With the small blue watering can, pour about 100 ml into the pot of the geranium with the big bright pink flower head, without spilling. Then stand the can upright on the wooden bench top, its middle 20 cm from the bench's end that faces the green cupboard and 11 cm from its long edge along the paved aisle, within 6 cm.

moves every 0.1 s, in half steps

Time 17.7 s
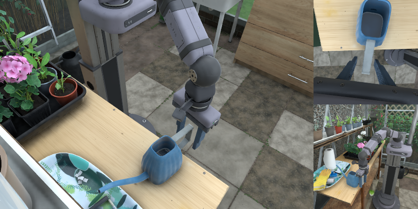C550 R530656348500600500433500574073e496553408

R500500500500500500540
R500500500500500500540
hold
hold
R500492500
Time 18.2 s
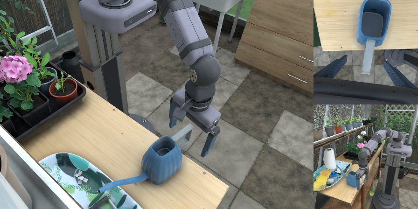C550 R530656348500600500433500574128e496553408

R500478500
R500456500
R500434500
R500418500
R500410500
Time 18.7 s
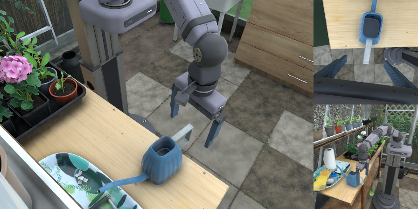C550 R530640348500600500433500574128e495546410

R499412502
R499416502
R500428500
R500448500
R500470500
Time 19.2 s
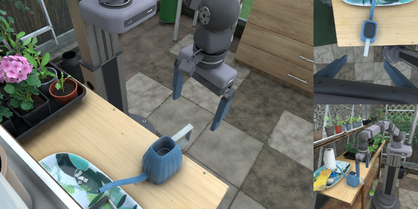C550 R530621348500600500433500574128e493539413

hold
hold
hold
hold
hold
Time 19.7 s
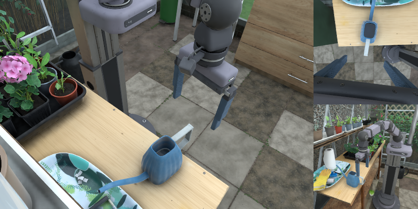C550 R530620348500600500433500574128e493539414

hold
hold
hold
hold
hold
